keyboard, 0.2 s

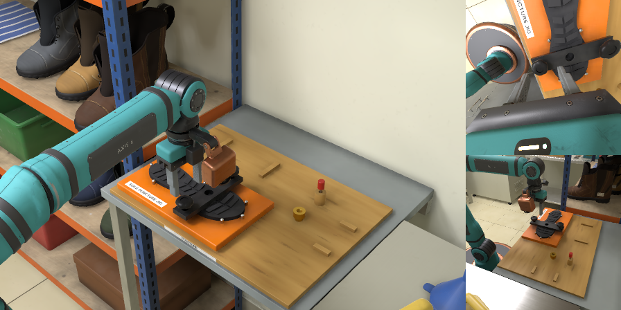R -109 858 1094, 0 100 0, 71 -1 71, 56. Camera 981, -1 58 81, 100 1 0

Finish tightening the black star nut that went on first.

> d11 r7 w13 q19
